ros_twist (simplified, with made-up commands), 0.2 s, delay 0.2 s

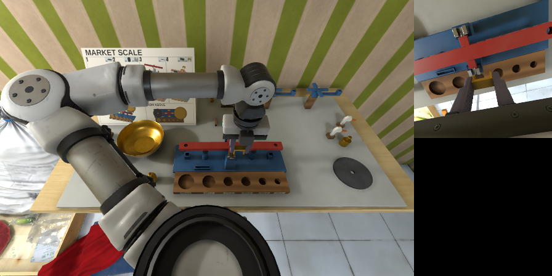R 542 -97 153, 0 -1 -100, -4 -100 1, 33. Base. Head 0 52. Camera 245 0 585, 61 0 -79, 0 -100 0

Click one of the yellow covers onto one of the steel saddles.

twist: {linear: {x: 0.001, y: 0.006, z: -0.008}, angular: {x: 0.00, y: 0.00, z: 0.00}}
gripper: {position: 0.000}
cmd_vel: {linear: {x: 0.000, y: 0.000}, angular: {z: 0.00}}
head: {pan: 0.00, tilt: 0.00}
